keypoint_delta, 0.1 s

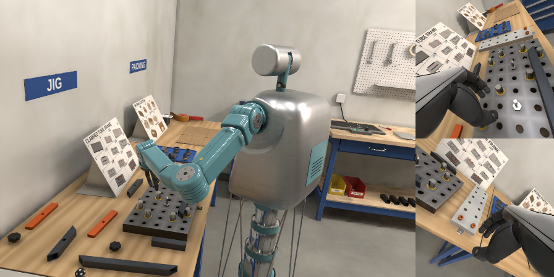R 160 564 1614, 0 100 0, -96 0 30, 30, tips 15 24 124, 24 70 125, 7 70 125. L -163 598 1171, 26 97 5, 43 -7 -90, 39, tips 15 -20 124, 24 -74 126, 6 -74 125. Base. Camera 733, 3 30 95, 100 -10 0

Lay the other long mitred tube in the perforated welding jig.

R500500500495500501504500498t500499500i500500500m500500500 L496505491489502490504499506t500500500i500499500m500500499
